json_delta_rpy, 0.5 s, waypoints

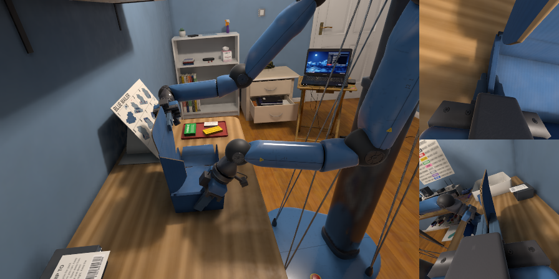R 624 -92 217, 1 98 -20, 99 -3 -12, 7. L 547 110 31, 56 -5 -82, -8 -100 0, 14. Base. Camera 550 635 565, -9 -86 -50, -99 14 -7

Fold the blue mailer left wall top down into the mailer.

{"right": {"position": {"x": -0.2, "y": 1.7, "z": -0.2}, "rotation": {"roll": 0.7, "pitch": 1.0, "yaw": 0.6}, "grip": 0.00}, "left": {"position": {"x": -3.1, "y": -0.4, "z": -17.4}, "rotation": {"roll": 0.2, "pitch": -0.2, "yaw": 0.6}, "grip": 0.12}, "base": {"forward": -0.1, "left": 0.1, "turn_left": 0.0}}
